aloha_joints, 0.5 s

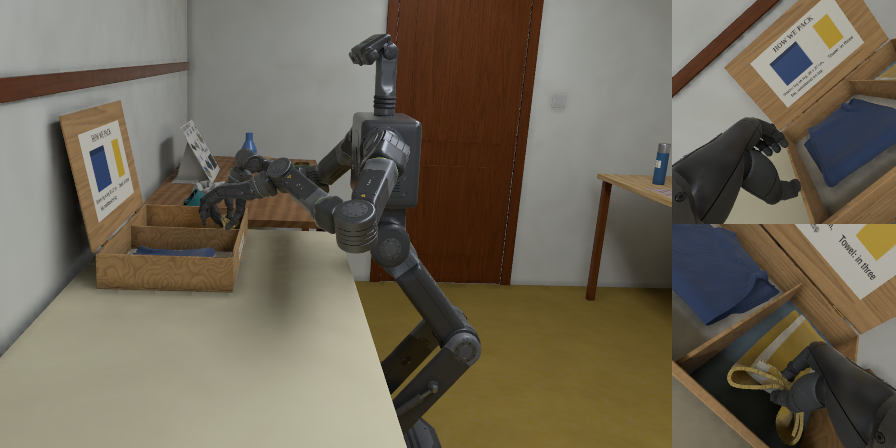R joints 34 41 -33 108 39 -84 27, 479 -229 892, -11 -2 -99, 98 18 -11, 3, tips 17 32 126, 21 50 126, 8 51 125, -12 107 122, -28 105 102. L joints 34 63 -40 136 23 -64 56, 453 217 1012, 41 -7 -91, -89 16 -42, 50, tips 15 -14 125, 21 -79 125, 4 -79 125, -12 -80 121, -27 -82 109. Torso joints 326. Base. Camera 284 1979 1447, -8 -97 -24, -100 7 5
[0.596, 1.092, -0.690, 2.369, 0.398, -1.118, 0.974, 0.52, 0.015, -0.014, 0.125, 0.021, -0.079, 0.125, 0.004, -0.079, 0.125, -0.012, -0.080, 0.121, -0.027, -0.082, 0.109, 0.599, 0.712, -0.577, 1.890, 0.687, -1.460, 0.477, 0.03, 0.017, 0.032, 0.126, 0.021, 0.050, 0.126, 0.008, 0.051, 0.125, -0.012, 0.107, 0.122, -0.028, 0.105, 0.102, 0.326, 0.000, 0.000, 0.000]

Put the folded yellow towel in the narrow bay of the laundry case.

[0.596, 1.092, -0.690, 2.369, 0.398, -1.118, 0.975, 0.52, 0.015, -0.014, 0.124, 0.021, -0.079, 0.125, 0.004, -0.080, 0.125, -0.012, -0.080, 0.121, -0.027, -0.082, 0.109, 0.545, 0.719, -0.575, 1.908, 0.633, -1.409, 0.512, 0.00, 0.022, 0.082, 0.099, 0.019, 0.027, 0.114, 0.005, 0.038, 0.118, -0.013, 0.107, 0.122, -0.028, 0.104, 0.103, 0.326, 0.000, 0.000, 0.000]
